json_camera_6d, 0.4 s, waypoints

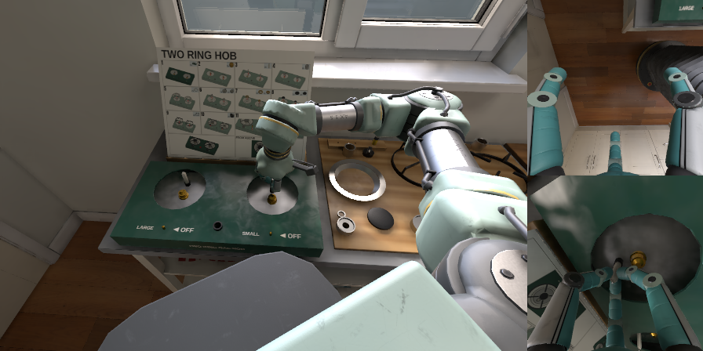R 25 15 637, -3 48 88, -78 54 -32, 6, tips 0 -12 146, 9 6 146, -8 5 146. L -503 89 282, 0 66 75, 90 -32 28, 142, tips 0 82 147, 71 -41 147, -71 -41 147. Base. Head -25 49. Camera 558, 0 -66 -75
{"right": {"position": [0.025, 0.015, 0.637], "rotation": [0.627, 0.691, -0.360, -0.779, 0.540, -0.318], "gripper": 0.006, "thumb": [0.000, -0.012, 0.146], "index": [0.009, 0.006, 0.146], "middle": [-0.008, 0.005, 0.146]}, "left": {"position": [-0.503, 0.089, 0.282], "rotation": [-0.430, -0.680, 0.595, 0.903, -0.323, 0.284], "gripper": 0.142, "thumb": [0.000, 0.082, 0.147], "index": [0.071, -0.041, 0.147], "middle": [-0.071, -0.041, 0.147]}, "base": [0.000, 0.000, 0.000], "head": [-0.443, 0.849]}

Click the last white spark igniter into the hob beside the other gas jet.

{"right": {"position": [0.032, 0.001, 0.624], "rotation": [0.626, 0.693, -0.358, -0.779, 0.541, -0.317], "gripper": 0.013, "thumb": [0.000, -0.016, 0.146], "index": [0.013, 0.007, 0.146], "middle": [-0.012, 0.007, 0.146]}, "left": {"position": [-0.503, 0.090, 0.281], "rotation": [-0.430, -0.680, 0.594, 0.903, -0.322, 0.284], "gripper": 0.142, "thumb": [0.000, 0.082, 0.147], "index": [0.071, -0.041, 0.147], "middle": [-0.071, -0.041, 0.147]}, "base": [0.000, 0.000, 0.000], "head": [-0.443, 0.849]}
